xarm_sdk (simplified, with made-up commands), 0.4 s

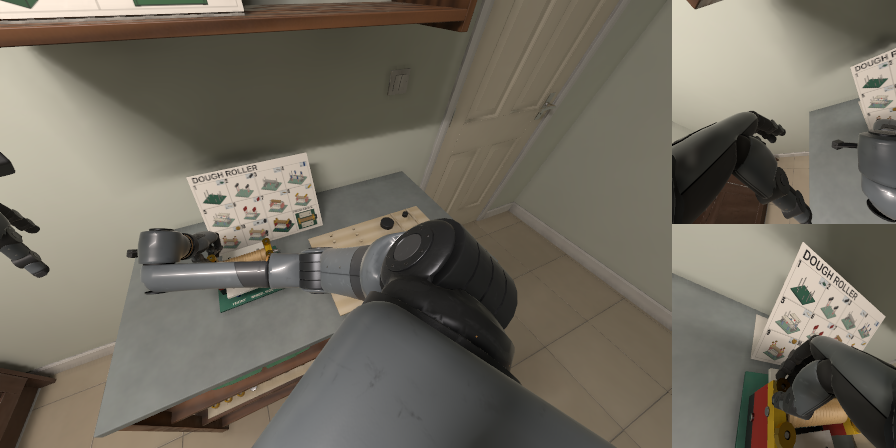R 649 -145 130, 0 2 -100, 55 -83 -1, 16, tips 16 31 123, 25 63 124, 6 62 124, -13 41 58. L 604 58 431, 0 0 -100, -100 0 0, 96, tips 17 13 122, 29 -106 123, 6 -107 125, -18 -107 121. Base. Head -53 47. Camera 98 -63 711, 41 -54 -73, -80 -61 0
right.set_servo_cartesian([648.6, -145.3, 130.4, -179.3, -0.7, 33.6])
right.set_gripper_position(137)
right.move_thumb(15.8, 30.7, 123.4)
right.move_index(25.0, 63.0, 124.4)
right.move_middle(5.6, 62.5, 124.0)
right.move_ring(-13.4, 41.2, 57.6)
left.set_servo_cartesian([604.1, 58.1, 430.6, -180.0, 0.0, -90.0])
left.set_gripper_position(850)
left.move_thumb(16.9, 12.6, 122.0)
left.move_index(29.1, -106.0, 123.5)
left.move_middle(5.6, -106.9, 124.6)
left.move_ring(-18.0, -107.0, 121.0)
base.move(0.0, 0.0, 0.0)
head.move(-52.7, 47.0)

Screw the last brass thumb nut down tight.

right.set_servo_cartesian([649.9, -144.9, 132.4, -179.8, 0.2, -2.2])
right.set_gripper_position(7)
right.move_thumb(19.5, 50.6, 116.8)
right.move_index(24.1, 52.7, 121.0)
right.move_middle(5.6, 53.6, 120.1)
right.move_ring(-13.2, 41.2, 57.5)
left.set_servo_cartesian([604.3, 57.9, 430.5, -180.0, 0.0, -90.0])
